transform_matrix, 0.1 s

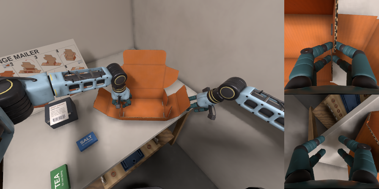R 477 -301 59, 34 24 -91, 6 96 28, 29, tips 18 -23 131, 19 23 131, -19 23 131, -19 -23 131. L 540 51 51, 14 -1 -99, 11 99 1, 0, tips 19 11 128, 19 -3 127, -19 -6 127, -19 7 128. Base. Head -6 48. Camera 131 -9 568, 66 -7 -75, -10 -100 0
right matrix: -0.940 0.060 0.337 0.477 0.148 0.959 0.241 -0.301 -0.309 0.276 -0.910 0.059; gripper: 0.029; thumb: 0.018 -0.023 0.131; index: 0.019 0.023 0.131; middle: -0.019 0.023 0.131; ring: -0.019 -0.023 0.131
left matrix: -0.984 0.113 0.139 0.540 0.113 0.994 -0.010 0.051 -0.139 0.006 -0.990 0.051; gripper: 0.000; thumb: 0.019 0.011 0.128; index: 0.019 -0.003 0.127; middle: -0.019 -0.006 0.127; ring: -0.019 0.007 0.128
base: 0.000 0.000 0.000
head: -0.099 0.839

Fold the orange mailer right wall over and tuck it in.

right matrix: -0.950 0.061 0.305 0.482 0.151 0.948 0.279 -0.262 -0.272 0.312 -0.910 0.068; gripper: 0.031; thumb: 0.018 -0.024 0.131; index: 0.019 0.024 0.131; middle: -0.019 0.024 0.131
left matrix: -0.984 0.114 0.138 0.540 0.113 0.993 -0.011 0.051 -0.138 0.005 -0.990 0.050; thumb: 0.019 0.001 0.124; index: 0.019 0.011 0.119; middle: -0.019 0.013 0.115; ring: -0.019 -0.013 0.116
head: -0.100 0.838
